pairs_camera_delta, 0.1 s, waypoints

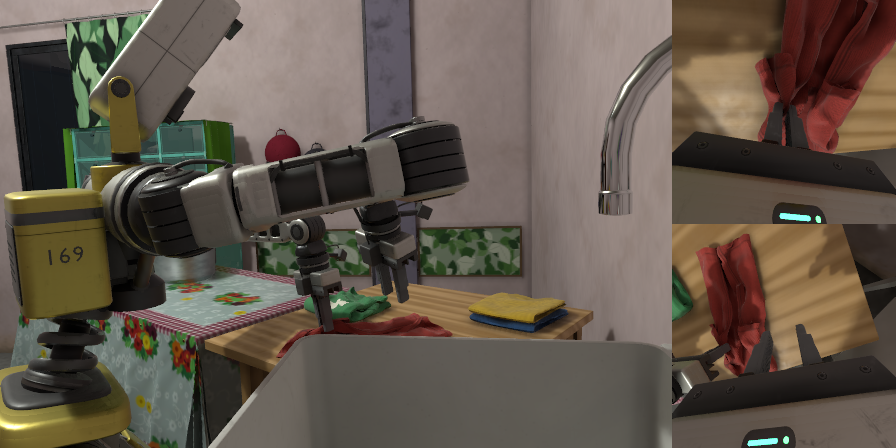R 108 123 996, 21 90 39, 57 21 -80, 33. L -21 214 1156, 19 98 10, 56 -3 -83, 7. Base. Camera 400, -5 -99 -12

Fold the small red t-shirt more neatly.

R: rotation rx=-0.8 ry=+0.1 rz=-0.4 | L: position x=+1 y=+0 z=-2 rotation rx=-0.3 ry=+2.0 rz=+0.0 grip=-1 | base forward=+0 left=+0 turn_left=+0.0
